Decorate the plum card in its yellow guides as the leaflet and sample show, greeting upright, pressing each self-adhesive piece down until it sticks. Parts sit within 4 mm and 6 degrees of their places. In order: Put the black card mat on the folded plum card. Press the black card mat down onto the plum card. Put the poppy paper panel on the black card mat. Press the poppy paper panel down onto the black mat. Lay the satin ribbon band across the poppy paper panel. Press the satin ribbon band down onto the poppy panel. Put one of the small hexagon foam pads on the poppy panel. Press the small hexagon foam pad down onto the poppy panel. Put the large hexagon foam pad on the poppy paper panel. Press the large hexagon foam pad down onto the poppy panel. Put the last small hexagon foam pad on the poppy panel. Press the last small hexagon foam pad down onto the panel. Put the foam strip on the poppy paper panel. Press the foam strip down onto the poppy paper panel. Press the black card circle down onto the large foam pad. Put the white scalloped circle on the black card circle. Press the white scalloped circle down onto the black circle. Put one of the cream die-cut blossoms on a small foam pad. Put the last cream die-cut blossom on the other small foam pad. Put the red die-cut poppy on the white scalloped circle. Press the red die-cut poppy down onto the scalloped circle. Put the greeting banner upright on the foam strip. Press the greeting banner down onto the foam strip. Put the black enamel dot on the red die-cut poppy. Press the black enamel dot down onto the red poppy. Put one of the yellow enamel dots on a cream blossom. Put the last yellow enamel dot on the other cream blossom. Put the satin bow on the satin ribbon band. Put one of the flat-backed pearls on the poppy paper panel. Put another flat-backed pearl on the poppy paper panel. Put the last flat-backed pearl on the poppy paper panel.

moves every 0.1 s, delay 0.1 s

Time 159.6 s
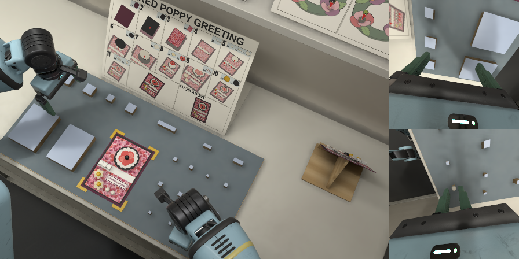C565 R497769303500600500547500588021e536698239 L409757394500600500453500412110e340717364

R499511500
R500505500
R500502500
hold
hold
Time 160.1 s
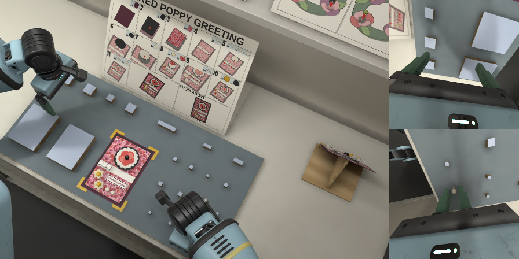C565 R497773303500600500547500588021e536700240 L409757394500600500453500412110e340717364

R500500500500500500487
hold
hold
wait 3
R500499500
R500493500
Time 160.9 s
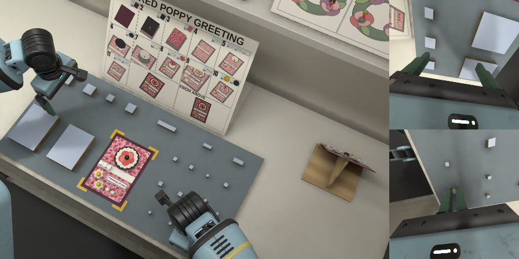C565 R497773303500600500547500588010e536700240 L409757394500600500453500412110e340717364

R497487502
R482489510
R465495519e491500537
R456499524e487503546
R455500525e483505547
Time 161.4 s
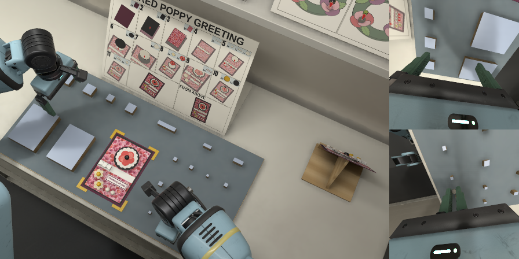C565 R487769309500600500547500588010e534699247 L409757394500600500453500412110e340717364

R455501524e480506546
R456500524e477505544
R455500524e474506543
R456501524e472506540
R456505525e469507538
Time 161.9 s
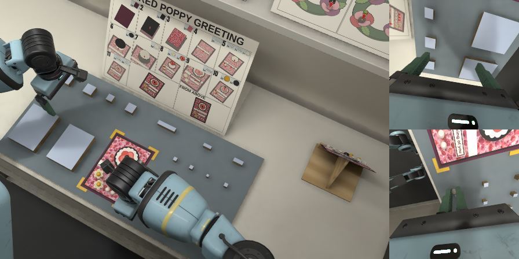C565 R463769322500600499547501588010e523702272 L409757394500600500453500412110e340717364

R458509523
R474507514
R492502504
hold
hold
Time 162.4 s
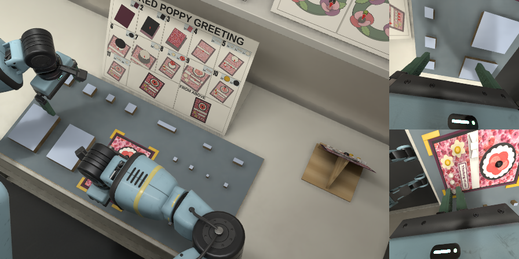C565 R449772329500600499547501588010e510705286 L409757394500600500453500412110e340716364

R500500500
hold
R500504500
R500511500
R500514500
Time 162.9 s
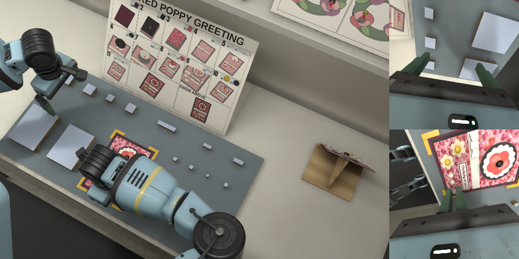C565 R449773329500600500547500588010e510705285 L409757394500600500453500412110e340716364

R500512500
R500507500
hold
hold
R500504500500500500500
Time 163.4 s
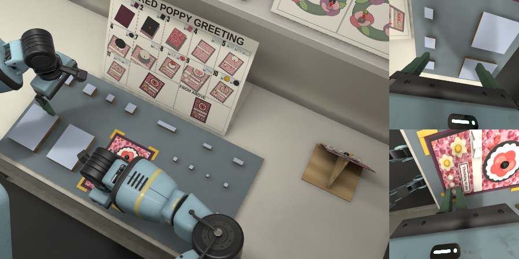C565 R449776329500600500547500588010e510708285 L409757394500600500453500412110e340716364

hold
R500503500
R500502500
R500501500500500500505
hold
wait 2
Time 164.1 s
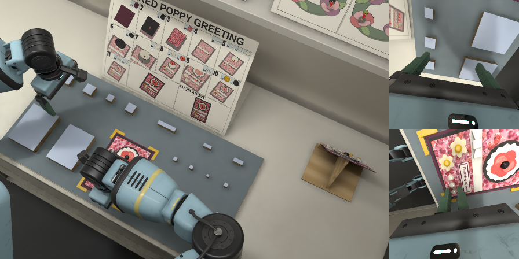C565 R449776329500600500547500588015e510708285 L409757394500600500453500412110e340717364

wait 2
R500495500
R500486500
R510480499500504500500
R526478498500511500500
R538479496500516500540e524485478
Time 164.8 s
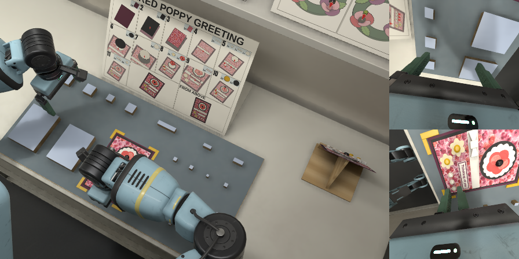C565 R451771329500600500549500587015e511705284 L409757394500600500453500412110e340716364

R542479495500518500540e525484475
R542480495499518500540e522486474
R542479496499517500540
R541479496500517500540
R541480495500517500540
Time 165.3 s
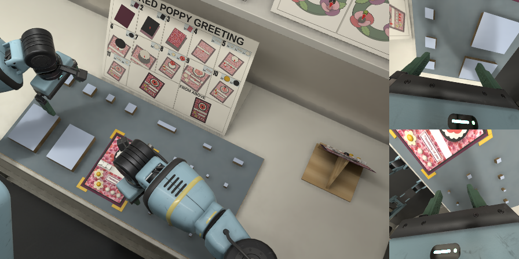C565 R472759327500600500574500568067e524698271 L409756394500600500453500412110e340716364

R532484496500514500529
R515492498
R503499500
R500500501
hold
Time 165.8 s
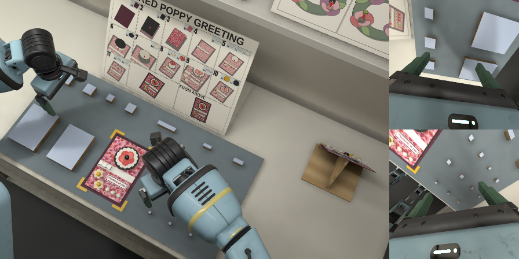C565 R485753325499600500585501553110e529695263 L409757394500600500453500412110e340717364

hold
hold
hold
hold
hold
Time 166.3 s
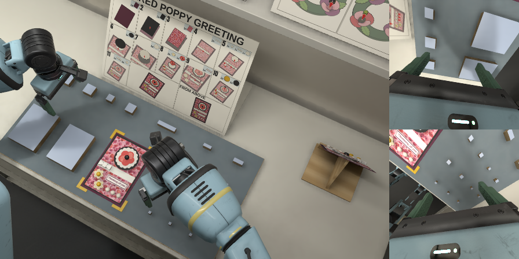C565 R485753325499600500585500553110e529695263 L409757394500600500453500412110e340716364

hold
hold
hold
hold
hold
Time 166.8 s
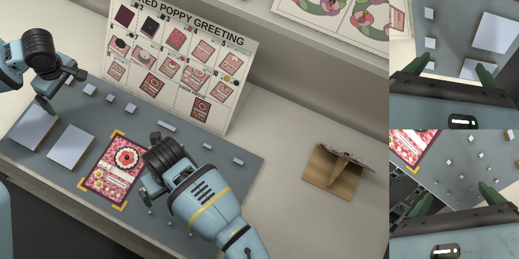C565 R485753325499600500585500553110e529695263 L409757394500600500453500412110e340716364

done
